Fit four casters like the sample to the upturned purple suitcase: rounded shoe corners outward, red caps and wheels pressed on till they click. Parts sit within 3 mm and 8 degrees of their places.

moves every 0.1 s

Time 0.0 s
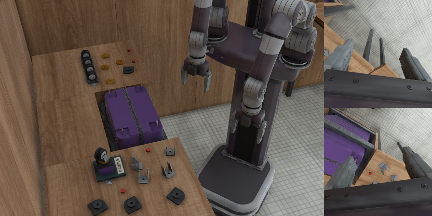C542 R531762581500600501584500446094e541642609 L576771516501600500585500447094e600658549

R500500501 L500500501
B501499497
B505498488
B510496476
B515493463
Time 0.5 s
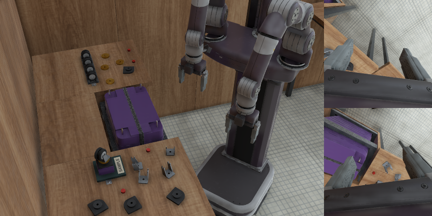C542 R526762583500600500582500442094e538642610 L568771516500600500582500443094e595658547

L499501499 B520490453
R499501500 B523489444
B526487435
B528486429
B530485425
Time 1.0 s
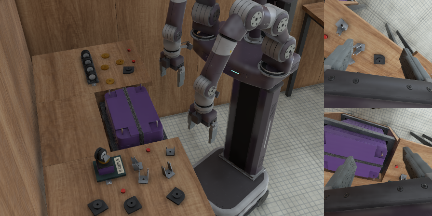C542 R506762593500600500568500427094e523642617 L534771518501600500569500427094e565658544

B531484422
B532483422
B531484423
B529485427
B526487433
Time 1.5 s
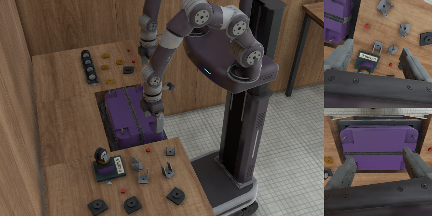C542 R482762613501600500545500411094e506642632 L488772534501600500545499411094e525658550

B524488440
B521490449
B517492460
B512494471
B506497483
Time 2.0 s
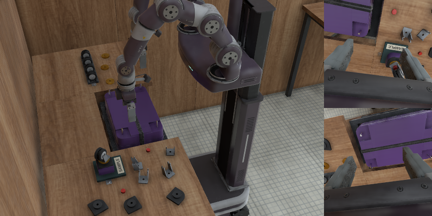C542 R471762630501600500528500404094e497642643 L462772551501600500528499404094e502658559

hold
hold
hold
hold
hold
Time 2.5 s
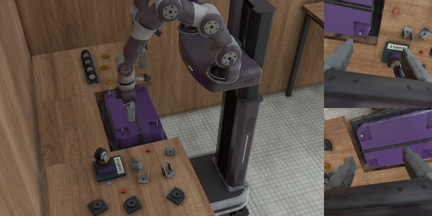C542 R471762630501600500527500404094e497642644 L462771551501600500528500404094e501658560

hold
hold
R497500511500506500460 L497500490500501502460
R493500524500514501460 L493500478499501503460
R488500536500521501477 L488500467499502505460
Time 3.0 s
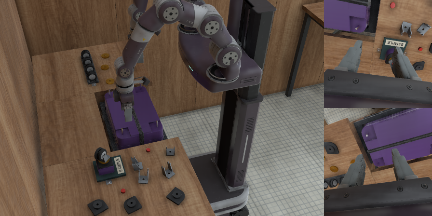C542 R470762635500600500518500402054e497642647 L460771547498600499527500404061e501658557

R485500544500526500500 L486500460499503506489
R484502550500529500500 L484500454498503506500
R483504553501531501500 L483500452498503506500
R483507553501531501500 L483500451498503506500
R483510553501531500500 L483500451498503507500
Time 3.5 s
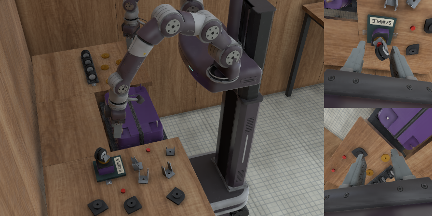C542 R460764663500600498461499408050e491643661 L451772520487599498521501402050e500664544

R483513552501531500500 L483501451498503507500
R484516552502531500500 L483501451497504507500
R486518549502529500500 L483501451498504507500
R487519544501526500500 L483502452498503507500
R490516535501521501500 L483503451498503507500
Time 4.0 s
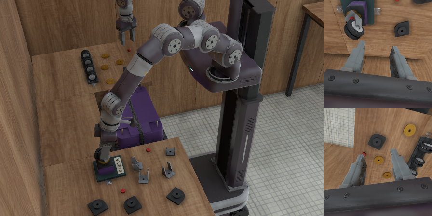C542 R452773688501600499420500440050e481652677 L441773494475597497515500401050e500674531

R493513525501515501500 L483503452498503507500
R496507514501508500500 L484503454499503507500
R499502505501503500500 L485503457499503506500
L488503465499502505500
L492503476499501504500
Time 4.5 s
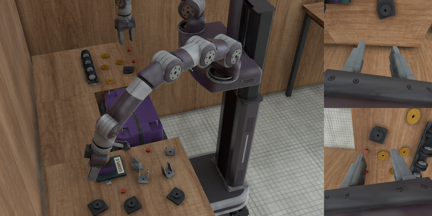C542 R450775692500600500414500449050e479656681 L434774474467594497510501401050e499692518

L496501488499501503500
hold
L500499500
hold
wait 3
R502500500
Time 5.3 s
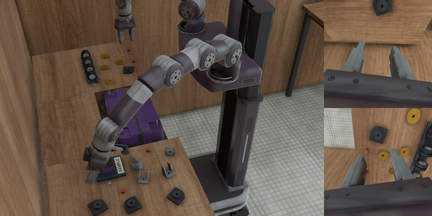C542 R450775692500600500414500448050e479656681 L433775470464593497509500400050e499695517

L502500501
hold
hold
hold
R501502501 L500501500
R501507501e499506500 L501506500e500506500
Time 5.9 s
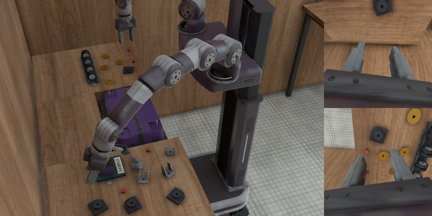C542 R450775692500600500414500448050e479656681 L433775471464593497509500400050e499695517

R501513500e500513500 L501513500e500512500
R501520500e499519500 L501520500e500518500
R501523500e497521501 L500523500e499521500
R500521500e497519501 L501520501e500519500
R500517501e500516500 L501516501e500517501
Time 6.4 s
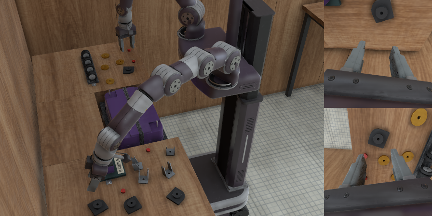C542 R450786692500600500414500448050e477665682 L433786471464593497509500400050e499704517

R501517501e501517500 L501516500e500517500
R502518500e500518500 L501518500e500518500
R501516500e501516499 L501516500e500516500
R501517500e500517500 L501517500e500517501
R501517501e500517500 L501517501e500518501
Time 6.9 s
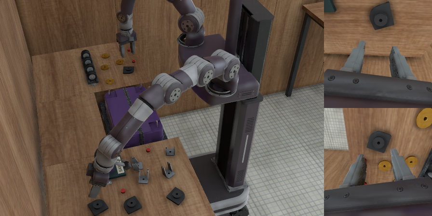C542 R450796692500600500414500448050e478675682 L433795471464593497509500400050e499713517

R501517500e501517500 L501517501e500517501
R501517500e501518499 L501517500e500517500
R500518500e500518500 L501518500e500518500
R500519500e499518500 L501519500e500519500
R501518501e500517500 L500517500e500517500
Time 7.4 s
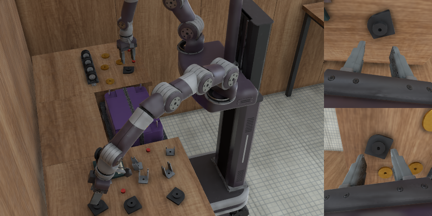C542 R450805692500600500414500448050e477684682 L433805471464593497509500400050e499723517

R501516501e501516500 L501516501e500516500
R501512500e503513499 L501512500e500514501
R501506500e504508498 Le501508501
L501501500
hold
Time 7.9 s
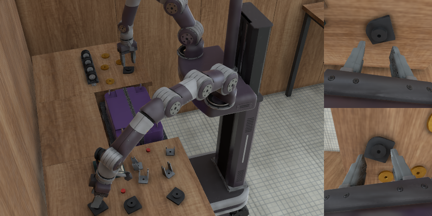C542 R450809692500600500414500448050e479690681 L433809470464593497509500400050e499729517

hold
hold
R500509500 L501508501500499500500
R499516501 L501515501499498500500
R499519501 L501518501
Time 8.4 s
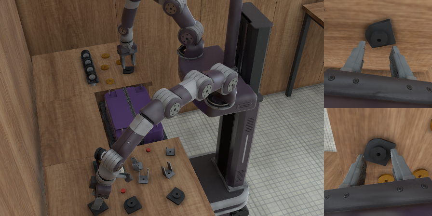C542 R450814693500600500414500448050e477692682 L433813471464593496511500401050e499730517

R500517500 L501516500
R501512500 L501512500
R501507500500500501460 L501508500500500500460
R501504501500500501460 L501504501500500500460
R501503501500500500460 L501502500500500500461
